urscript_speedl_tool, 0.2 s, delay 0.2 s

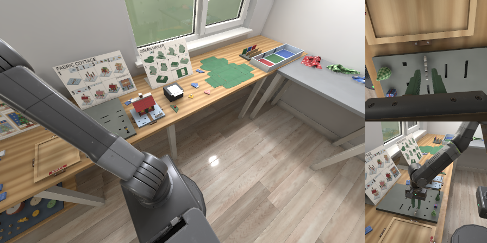R -575 637 406, 0 100 0, -55 0 84, 22. Base. Camera 706, 0 80 60, 100 0 0

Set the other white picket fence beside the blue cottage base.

speedl(in_tool([0.002, -0.001, 0.069, 0.00, 0.00, 0.00]), a=5)
rq_move(204)
set_base([0.000, 0.000, 0.00])
